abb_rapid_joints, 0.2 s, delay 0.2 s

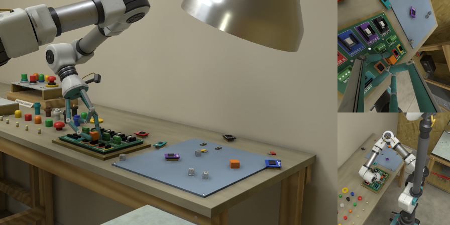R joints 114 20 -121 113 -84 99 59, 390 -177 46, -1 -62 -78, -88 -36 30, 42, tips 0 -20 200, -38 -22 123, -16 9 200. Torso joints 282. Base. Camera -448 -1244 418, 72 66 -22, 67 -74 2
MoveAbsJ [114.0,19.8,-121.4,113.4,-84.2,99.4,59.3], vmax, fine, tool0;
g_MoveTo 41.9;
Set_thumb [0.0,-19.7,200.2];
Set_index [-38.2,-22.2,122.8];
Set_middle [-16.0,8.7,199.8];
Set_torso [281.9];
Set_base [0.0,0.0,0.0];

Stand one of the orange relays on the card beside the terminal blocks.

MoveAbsJ [114.0,19.8,-121.5,113.3,-84.2,99.2,59.3], vmax, fine, tool0;
g_MoveTo 50.1;
Set_thumb [0.0,-24.1,198.5];
Set_index [-37.7,-22.2,123.1];
Set_middle [-22.9,12.3,199.1];
Set_base [0.0,-0.1,0.0];
